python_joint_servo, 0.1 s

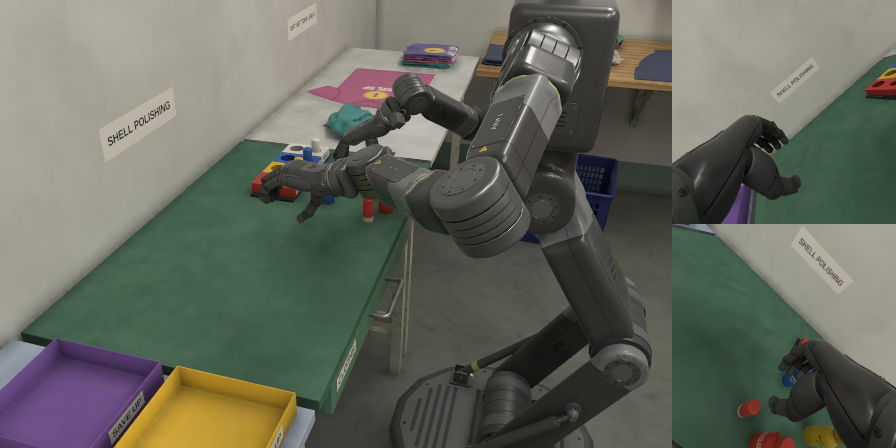R joints 12 17 -39 124 -2 -88 36, 384 -72 909, 7 1 -100, 99 14 7, 42, tips 15 18 124, 21 75 126, 4 76 125, -12 75 122, -27 78 109. L joints 22 76 -52 130 -8 -38 80, 424 256 982, 47 -12 -87, -84 22 -49, 51, tips 15 -14 124, 21 -80 126, 4 -79 126, -12 -80 121, -28 -82 109. Torso joints 382. Base. Camera 11 1246 1553, 27 -83 -50, -95 -30 -1
right.servo_j([0.217, 0.302, -0.686, 2.168, -0.027, -1.539, 0.625])
right.gripper.move(0.042)
right.move_thumb(0.015, 0.018, 0.124)
right.move_index(0.021, 0.075, 0.126)
right.move_middle(0.004, 0.076, 0.125)
right.move_ring(-0.012, 0.075, 0.122)
right.move_little(-0.027, 0.078, 0.109)
left.servo_j([0.382, 1.328, -0.915, 2.276, -0.138, -0.659, 1.400])
left.gripper.move(0.051)
left.move_thumb(0.015, -0.014, 0.124)
left.move_index(0.021, -0.080, 0.126)
left.move_middle(0.004, -0.079, 0.126)
left.move_ring(-0.012, -0.080, 0.121)
left.move_little(-0.028, -0.082, 0.109)
torso.move(0.382)
base.move(0.000, 0.000, 0.000)

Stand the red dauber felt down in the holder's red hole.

right.servo_j([0.142, 0.318, -0.727, 2.186, -0.104, -1.501, 0.674])
right.move_thumb(0.015, 0.018, 0.125)
left.servo_j([0.382, 1.328, -0.915, 2.276, -0.136, -0.659, 1.399])
left.move_thumb(0.015, -0.013, 0.124)
left.move_middle(0.004, -0.080, 0.126)
left.move_ring(-0.012, -0.081, 0.121)
left.move_little(-0.027, -0.082, 0.109)
